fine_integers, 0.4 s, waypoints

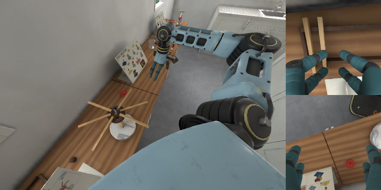R 443 -389 339, -1 0 -100, -26 97 1, 112, tips 18 -66 131, 19 67 131, -19 66 131, -19 -66 131. L 247 657 114, -1 -1 -100, 45 -90 1, 20, tips 19 18 131, 19 -18 131, -19 -18 131, -19 18 131. Base. Camera 113 -40 740, 48 -33 -81, -56 -83 0
44251,-38927,33929,4100,-31052,-60,11170,1827,-6628,13133,1857,6657,13147,-1857,6583,13150,-1857,-6584,13109,24698,65675,11365,30484,7162,-121,2014,1863,1814,13102,1857,-1820,13099,-1857,-1777,13111,-1857,1780,13108,0,0,0

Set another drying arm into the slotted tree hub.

44263,-38915,33924,4099,-31046,-59,11170,1818,-6624,13089,1857,6649,13152,-1857,6587,13102,-1857,-6591,13103,23673,68397,9745,30330,7989,-40,2016,1864,1819,13099,1857,-1796,13101,-1857,-1785,13106,-1857,1788,13103,5,8,2
